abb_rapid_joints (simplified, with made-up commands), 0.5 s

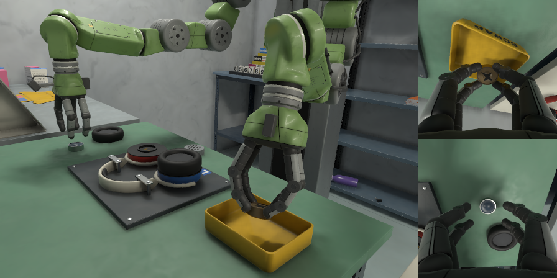R joints 1 29 48 21 138 121 -132, 642 -209 910, 0 0 -100, -2 -100 0, 56, tips 18 -36 147, 18 36 146, -18 36 146, -18 -36 146. L joints 20 -8 57 66 140 118 53, 553 364 914, 30 10 -95, -38 93 -2, 18, tips 19 16 146, 18 -18 146, -18 -17 146, -18 17 146. Torso joints 722. Base. Camera 886 617 1152, -63 -71 -32, -76 65 3
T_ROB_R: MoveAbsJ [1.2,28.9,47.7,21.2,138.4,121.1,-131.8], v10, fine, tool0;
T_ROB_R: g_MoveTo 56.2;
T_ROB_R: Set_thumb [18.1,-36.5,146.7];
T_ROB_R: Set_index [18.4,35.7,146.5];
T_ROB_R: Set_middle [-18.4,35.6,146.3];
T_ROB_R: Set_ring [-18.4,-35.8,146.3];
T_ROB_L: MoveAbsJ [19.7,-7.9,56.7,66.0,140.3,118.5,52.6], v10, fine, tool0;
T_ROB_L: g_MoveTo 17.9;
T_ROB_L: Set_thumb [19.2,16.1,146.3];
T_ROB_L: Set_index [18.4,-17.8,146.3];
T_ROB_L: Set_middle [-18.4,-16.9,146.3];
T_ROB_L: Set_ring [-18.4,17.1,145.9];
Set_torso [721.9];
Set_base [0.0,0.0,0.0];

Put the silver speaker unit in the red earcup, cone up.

T_ROB_R: MoveAbsJ [1.2,28.5,42.6,23.0,141.6,115.4,-128.7], v80, fine, tool0;
T_ROB_R: g_MoveTo 38.5;
T_ROB_R: Set_thumb [18.1,-26.9,146.7];
T_ROB_R: Set_index [18.4,26.6,146.5];
T_ROB_R: Set_middle [-18.4,26.6,146.4];
T_ROB_R: Set_ring [-18.4,-26.8,146.4];
T_ROB_L: MoveAbsJ [19.4,-7.6,52.1,66.2,143.5,112.4,56.2], v80, fine, tool0;
T_ROB_L: g_MoveTo 3.5;
T_ROB_L: Set_thumb [18.9,6.9,143.2];
T_ROB_L: Set_index [18.4,-5.7,142.3];
T_ROB_L: Set_middle [-18.4,-5.1,142.4];
T_ROB_L: Set_ring [-18.4,7.5,142.8];
Set_base [0.0,-0.1,0.0];
